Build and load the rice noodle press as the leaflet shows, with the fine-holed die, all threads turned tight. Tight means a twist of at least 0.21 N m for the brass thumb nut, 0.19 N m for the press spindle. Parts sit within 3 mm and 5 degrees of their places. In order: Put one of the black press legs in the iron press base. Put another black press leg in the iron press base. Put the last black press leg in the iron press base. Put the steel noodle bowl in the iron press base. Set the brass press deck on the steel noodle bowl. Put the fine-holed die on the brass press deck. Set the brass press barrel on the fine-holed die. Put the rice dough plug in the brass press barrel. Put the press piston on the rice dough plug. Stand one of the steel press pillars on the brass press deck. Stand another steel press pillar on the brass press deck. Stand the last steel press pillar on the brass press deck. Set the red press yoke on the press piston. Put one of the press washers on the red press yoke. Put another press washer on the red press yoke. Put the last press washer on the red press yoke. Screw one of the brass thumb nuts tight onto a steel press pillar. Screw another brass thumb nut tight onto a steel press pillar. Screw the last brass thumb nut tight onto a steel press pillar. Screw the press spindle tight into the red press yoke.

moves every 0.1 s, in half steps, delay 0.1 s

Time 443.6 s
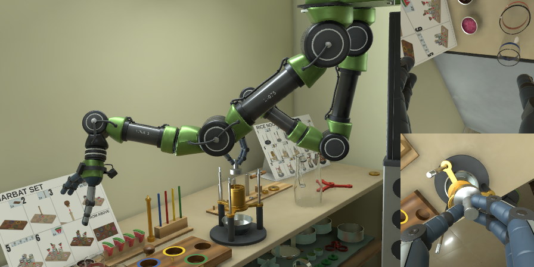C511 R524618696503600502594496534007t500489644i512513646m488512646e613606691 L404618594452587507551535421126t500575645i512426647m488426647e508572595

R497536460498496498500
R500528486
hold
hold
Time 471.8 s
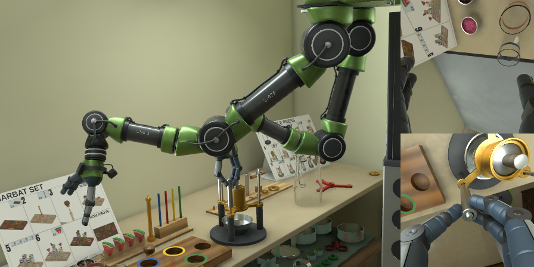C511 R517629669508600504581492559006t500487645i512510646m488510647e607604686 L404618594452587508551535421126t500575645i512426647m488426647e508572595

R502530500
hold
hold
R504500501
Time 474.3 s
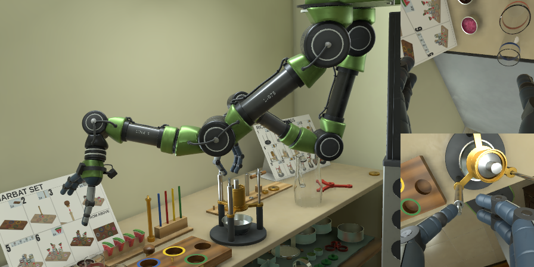C511 R518618676507600503586492550023t500479645i512519647m488519647e605604686 L404618594452587508551535422126t500575645i512426647m488426647e508572595

R536504669502546502500
R538518673502546502500
R538526673502544502500
R536532673502542502500
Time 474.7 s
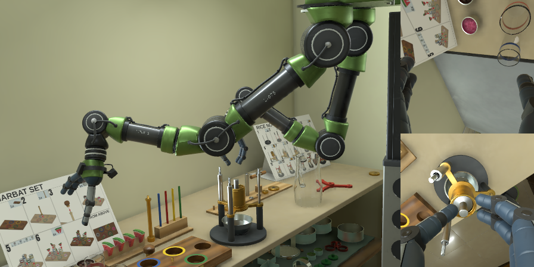C511 R524619703507600501596493526023t500479645i512519647m488519647e609605691 L404617594451587508551535421126t500575645i512426647m488426647e508572595

R536536671502542502500
R536540671502542502500
R536542671502542502500
R536544671502542502500
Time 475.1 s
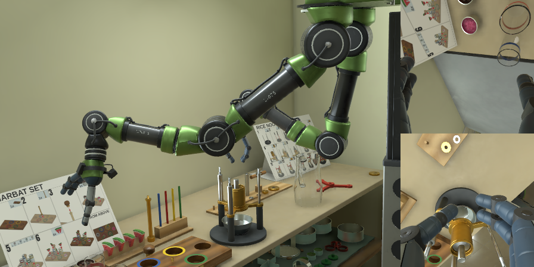C511 R529624731506600499600494502023t500479645i512519647m488519647e613605696 L404618594452587508551535421126t500575645i512426647m488426647e508572595

R536546671502542502500
R536548671504542501500
R536550669504542501500
R535552667504542499500
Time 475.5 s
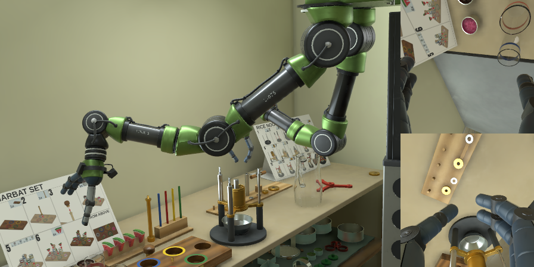C511 R534632758505600498598494479023t500479645i512519647m488519647e611604702 L404617594451587508551535421126t500575645i512426647m488426647e508572595

R535552661502542502500
R531552647502542502500
R528554625502540502500
R520552594504532501500
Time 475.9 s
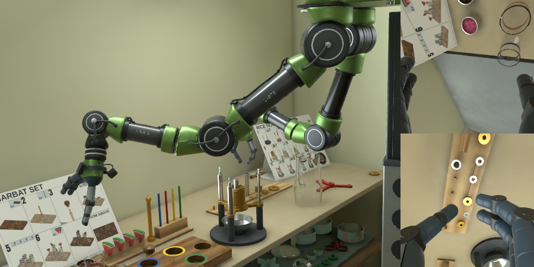C511 R540640784504600497590495456023t500479645i512519647m488519647e608602712 L404617594451587507551535421126t500575645i512426647m488426647e508572595

R513550557504522501500
R508538527502514502500
R503524508
hold
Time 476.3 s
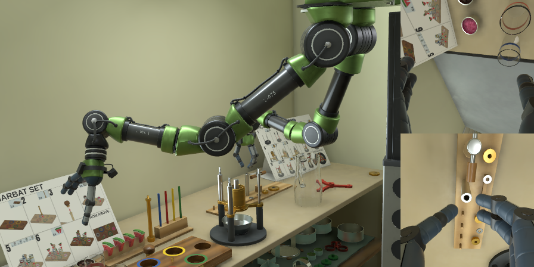C511 R542648794503600497583495445023t500479645i512519647m488519647e607600717 L404617594451587507551535421126t500575645i512426647m488426647e508572595

R500502500502500500500
hold
hold
R502510498
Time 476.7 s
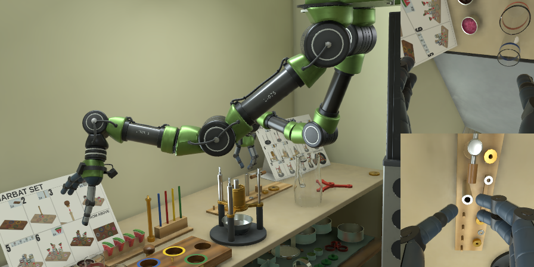C511 R542649794504600498583496444023t500479645i512519647m488519647e607600717 L404617594451587507551535421126t500575645i512426647m488426647e508572595

R502522498
R500538498
R500544498
R500544498500500498500
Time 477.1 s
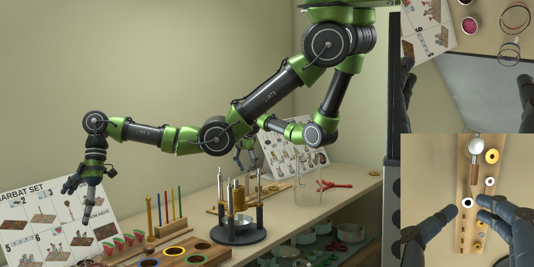C511 R541653794504600498583496444023t500479645i512519647m488519647e607600716 L404617594451587507551535421126t500575645i512426647m488426647e508572595

R502536500
R502528500
R502522500
R502516500
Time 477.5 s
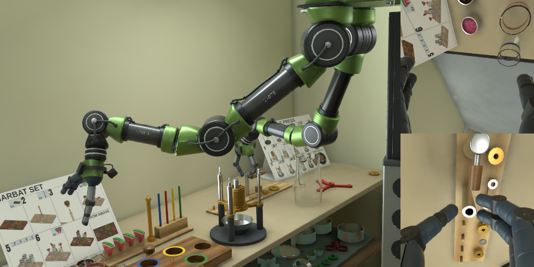C511 R541659794505600498583495444023t500479645i512519647m488519647e607600717 L404617594451587507551535421126t500575645i512426647m488426647e508572595

hold
hold
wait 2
R502498498t500505500i500495500m500494500
hold
